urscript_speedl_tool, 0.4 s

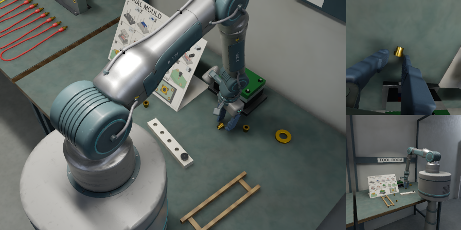R 179 1127 868, -5 99 9, -61 -10 79, 35. Base. Camera 1156, 0 79 62, 100 0 0

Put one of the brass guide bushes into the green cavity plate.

speedl(in_tool([0.000, -0.007, 0.034, 0.00, 0.00, 0.00]), a=5)
rq_move(156)
set_base([0.000, 0.000, 0.000])
